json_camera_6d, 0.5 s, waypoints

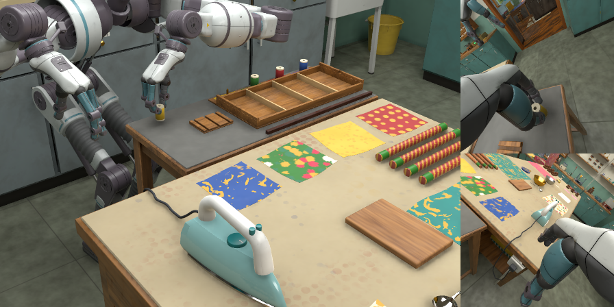R -357 -75 1338, 0 86 51, 80 31 -51, 119, tips 21 -14 152, 30 130 154, 6 130 155. L -217 -146 1715, -1 86 51, 53 -43 73, 19, tips 22 -37 153, 30 -76 154, 6 -78 154. Base. Camera 808, 0 -86 -51
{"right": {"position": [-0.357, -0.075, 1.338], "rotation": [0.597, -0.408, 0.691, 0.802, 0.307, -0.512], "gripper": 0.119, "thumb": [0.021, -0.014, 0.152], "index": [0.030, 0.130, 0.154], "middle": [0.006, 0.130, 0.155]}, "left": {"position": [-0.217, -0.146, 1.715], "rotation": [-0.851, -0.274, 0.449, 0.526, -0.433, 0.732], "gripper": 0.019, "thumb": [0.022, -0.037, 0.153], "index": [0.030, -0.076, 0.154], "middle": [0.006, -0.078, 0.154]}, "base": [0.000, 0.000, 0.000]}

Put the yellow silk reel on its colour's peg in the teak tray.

{"right": {"position": [-0.357, -0.075, 1.338], "rotation": [0.597, -0.408, 0.691, 0.802, 0.307, -0.512], "gripper": 0.119, "thumb": [0.021, -0.014, 0.152], "index": [0.030, 0.130, 0.154], "middle": [0.006, 0.130, 0.155]}, "left": {"position": [-0.195, -0.190, 1.710], "rotation": [-0.850, -0.275, 0.449, 0.526, -0.434, 0.732], "gripper": 0.004, "thumb": [0.022, -0.045, 0.151], "index": [0.029, -0.071, 0.153], "middle": [0.006, -0.074, 0.153]}, "base": [0.000, 0.000, 0.000]}
